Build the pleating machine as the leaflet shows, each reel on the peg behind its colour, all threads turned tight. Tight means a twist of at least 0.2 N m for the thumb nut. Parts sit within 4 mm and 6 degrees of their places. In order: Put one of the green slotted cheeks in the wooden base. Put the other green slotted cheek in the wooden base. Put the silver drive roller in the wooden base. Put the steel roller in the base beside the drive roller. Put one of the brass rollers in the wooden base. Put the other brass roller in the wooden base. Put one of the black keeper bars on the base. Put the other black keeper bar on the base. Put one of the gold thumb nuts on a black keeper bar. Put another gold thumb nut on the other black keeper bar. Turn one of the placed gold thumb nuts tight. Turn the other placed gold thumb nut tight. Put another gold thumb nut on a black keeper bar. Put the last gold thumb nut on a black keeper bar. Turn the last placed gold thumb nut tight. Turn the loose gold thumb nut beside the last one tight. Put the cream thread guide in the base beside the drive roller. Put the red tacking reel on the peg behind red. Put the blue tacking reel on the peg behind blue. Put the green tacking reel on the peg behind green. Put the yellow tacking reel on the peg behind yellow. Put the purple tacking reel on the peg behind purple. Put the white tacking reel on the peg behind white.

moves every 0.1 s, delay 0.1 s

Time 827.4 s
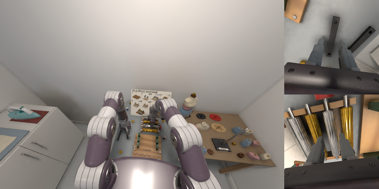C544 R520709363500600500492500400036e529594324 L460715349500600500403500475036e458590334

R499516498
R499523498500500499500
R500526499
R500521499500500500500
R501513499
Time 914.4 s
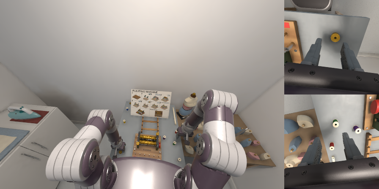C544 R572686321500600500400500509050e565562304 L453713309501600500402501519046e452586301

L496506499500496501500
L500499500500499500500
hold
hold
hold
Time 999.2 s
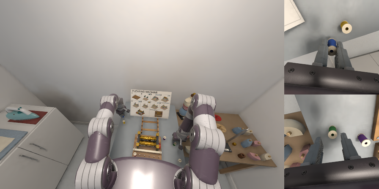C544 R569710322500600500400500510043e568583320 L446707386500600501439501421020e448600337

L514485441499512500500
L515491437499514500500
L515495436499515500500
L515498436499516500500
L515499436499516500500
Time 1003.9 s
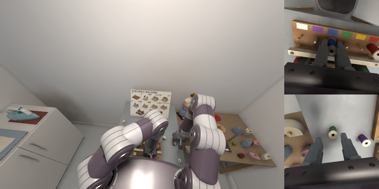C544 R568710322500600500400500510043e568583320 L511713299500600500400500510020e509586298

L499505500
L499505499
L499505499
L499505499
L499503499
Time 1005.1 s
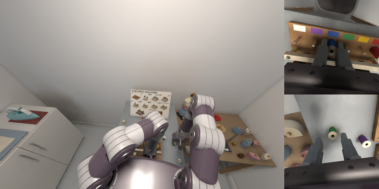C544 R568712322500600500400500510043e568584321 L511716299500600500400500510031e510590298

R498522499 L499498500
R499517499 L499491499
R499509499500500500467 L498483499
R499503499 L495476499
L488473500
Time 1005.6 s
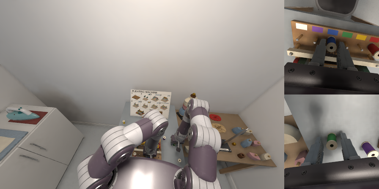C544 R567721321500600500400500510026e567594323 L510712298500600500400500510028e509586298

R499499500 L473476501
R498498499 L457483502500500500515
R497492497 L445490503
R494484493 L440495505
R486477481 L440498510
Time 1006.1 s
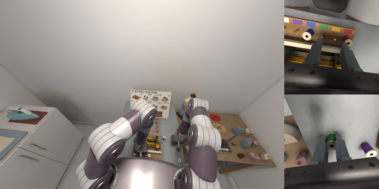C544 R567719321500600500400500510022e567593323 L491703300501600499400501510043e497576303

R476474469 L442500517
R468474460 L449502529
R462475455 L456503540
R454478459 L467504550
R447481465 L476504557
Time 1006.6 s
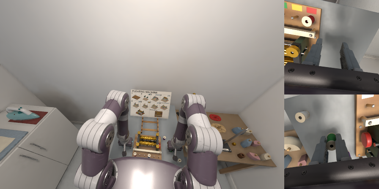C544 R552706303501600500401501510022e557582321 L465703315501600499400501509043e469577320

R441486478e418491490 L483504559e487502507
R437491488 L485504560
R434496497 L486504561
R436499504 L486505559
R442501506e471495481 L487504560e489518520
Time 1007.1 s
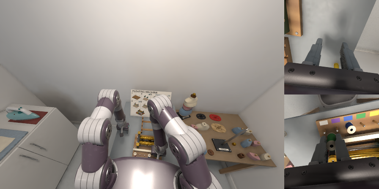C544 R521701296502600500401502510022e515577312 L456705346500600499400500510043e456580327

R452504505e470499480 L487505557
R466506504500500501500e478504487 L489506551
R479507502e486507495 L491507542501500500500
R490504501 L494507529
L497506518
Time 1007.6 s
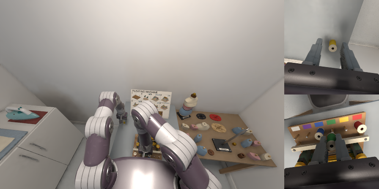C544 R502703299500600500400500510022e500576301 L450708372500600499400501510043e452591335

L499504508
hold
hold
hold
hold
R501500499
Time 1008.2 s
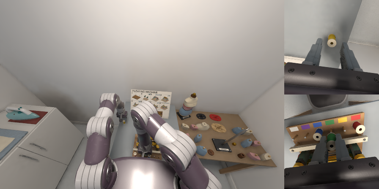C544 R502704299500600500400500510022e499577301 L449710376500600500400500510043e451596336

R502500499 L502499499
hold
hold
hold
R501501499
R501503499
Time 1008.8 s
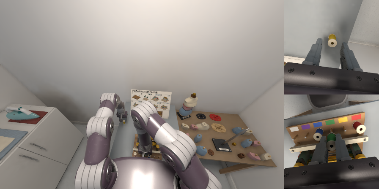C544 R502704299500600500400500510022e499577302 L450710376500600500400500510043e451596336

R501504499
R501504498
R501505498
R501505499
R501505499
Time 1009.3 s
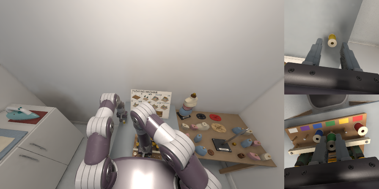C544 R502706299500600500400500510022e498579302 L450710376500600500400500510043e451596336

R501505499
R501505499
R500504499
R500504499
R501505499
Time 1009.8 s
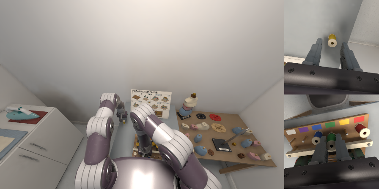C544 R502709299500600500400500510022e497582303 L450710376500600500400500510043e451596336

R501505499
R501505499
R501504499
R501505499
R501505499
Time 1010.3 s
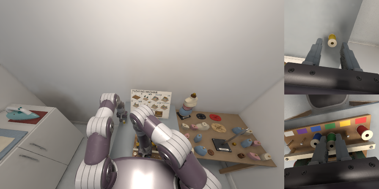C544 R502712299500600500400500510022e497585304 L450710376500600500400500510043e451596336

R501505499
R501504499
R501504499
R501505499
R501505499
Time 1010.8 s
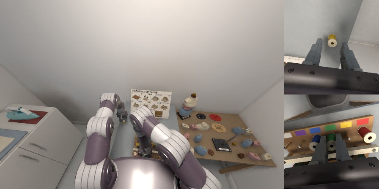C544 R502715299500600500400500510022e496588305 L450710376500600500400500510043e451596336

R501504499
hold
R501499499
hold
hold
hold
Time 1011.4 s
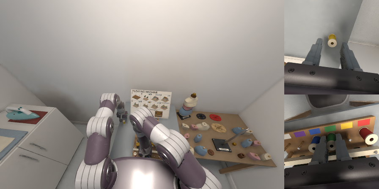C544 R502716299500600500400500510022e496590305 L450710376500600500400500510043e451596336

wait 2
R501499499500500500510 L500506500
R501499499500500500507 L499513502
L499518501
R500498500 L500519500
R500491499 L501515499
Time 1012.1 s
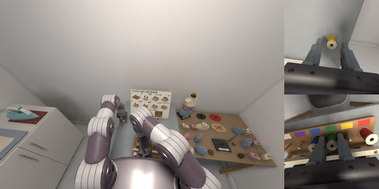C544 R502716299500600500400500510029e496590305 L449715377500600500400500510043e450600337

R501483499 L501509499500500500467
R507476498 L501503498
R514473497
R530477495
R546485494500500500504
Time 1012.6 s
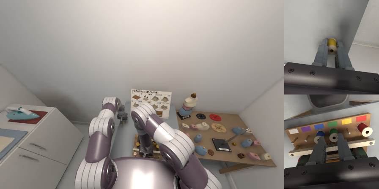C544 R505707298500600500400500510029e500580304 L449720377500600499400500510021e451605338

R558492494 L502493497
R563497495 L503487492
R560500502501500499500 L506483478
R555502513 L509482463
R544503529 L511483450
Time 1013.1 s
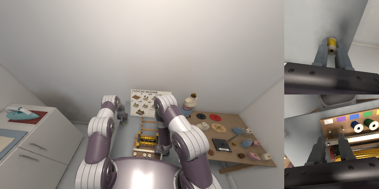C544 R532703297499600500400499510033e527579316 L450716372500600500400500510021e451599336

R533504543 L513484442500500500500
R520506553 L514486438
R511507557 L514487438
R506507554 L514487438
R505508546e501505504 L514487438e517483488
